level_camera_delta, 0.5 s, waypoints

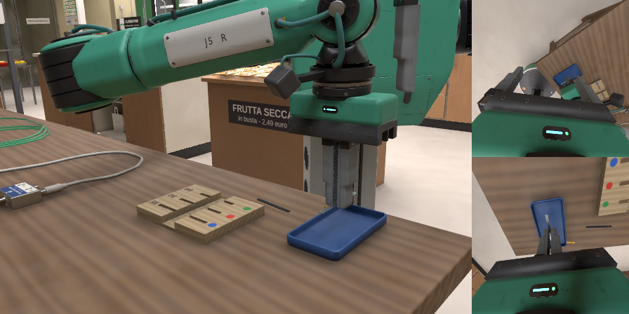R 114 196 484, 0 100 0, -74 0 67, 4. L 211 50 398, 0 100 0, -100 0 -1, 110. Camera 1098, -1 28 96, 100 4 0

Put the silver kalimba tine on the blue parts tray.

R501526502500503500496 L500500500500500500500
